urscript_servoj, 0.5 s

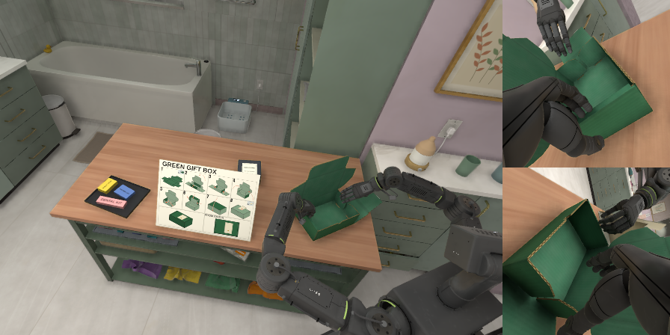R joints 84 51 -75 102 97 -59 -49, 553 -134 120, 39 -1 -92, 1 100 0, 81, tips 12 -10 103, 18 89 104, 3 90 105, -10 90 102, -24 88 86. L joints 94 45 -94 89 122 -57 -46, 545 115 95, 1 -9 -100, -16 98 -9, 35, tips 12 -16 104, 18 -63 105, 3 -63 105, -11 -64 102, -24 -65 92. Torso joints 610. Base. Camera 10 671 1074, 64 -32 -70, -38 -92 8
servoj([1.4684, 0.8862, -1.3112, 1.7720, 1.7007, -1.0308, -0.8558]) # right
rq_move(0) # right
set_thumb([0.012, -0.010, 0.103]) # right
set_index([0.018, 0.089, 0.104]) # right
set_middle([0.003, 0.090, 0.105]) # right
set_ring([-0.010, 0.090, 0.102]) # right
set_little([-0.024, 0.088, 0.086]) # right
servoj([1.6470, 0.7900, -1.6368, 1.5569, 2.1212, -0.9941, -0.7950]) # left
rq_move(144) # left
set_thumb([0.012, -0.016, 0.104]) # left
set_index([0.018, -0.063, 0.105]) # left
set_middle([0.003, -0.063, 0.105]) # left
set_ring([-0.011, -0.064, 0.102]) # left
set_little([-0.024, -0.065, 0.092]) # left
set_torso([0.610])
set_base([0.000, 0.000, 0.0000])

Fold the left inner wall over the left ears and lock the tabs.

servoj([1.4677, 0.8786, -1.3123, 1.7593, 1.7027, -1.0327, -0.8615]) # right
set_thumb([0.012, -0.010, 0.104]) # right
servoj([1.6070, 0.7963, -1.6368, 1.5438, 2.1141, -0.9810, -0.8292]) # left
set_thumb([0.012, -0.015, 0.104]) # left
set_middle([0.003, -0.064, 0.105]) # left
set_ring([-0.011, -0.063, 0.102]) # left
set_little([-0.023, -0.065, 0.092]) # left
set_base([0.000, 0.000, -0.0001])
